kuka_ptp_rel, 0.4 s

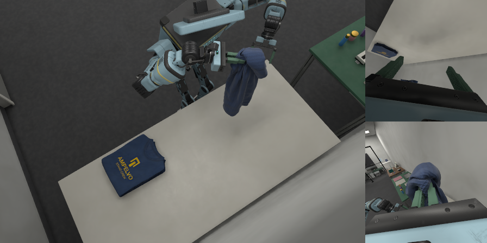R joints -25 132 100 89 112 -52 13, 486 -153 762, 68 71 -17, 72 -69 0, 10. L joints 120 75 -84 134 103 -54 1, 402 190 335, 35 -61 -71, 87 50 -1, 110. Torso joints 464. Base. Camera 804 -688 1623, -30 20 -93, 66 75 -5

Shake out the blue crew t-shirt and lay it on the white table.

R: PTP_REL {A1 0.45, A2 -0.62, A3 -1.82, A4 1.76, A5 -0.20, A6 1.87, A7 0.52}
R: GRIP(5.3)
L: PTP_REL {A1 0.15, A2 0.63, A3 0.23, A4 0.10, A5 0.55, A6 -0.08, A7 -0.58}
SET_torso({t1 -1.0})
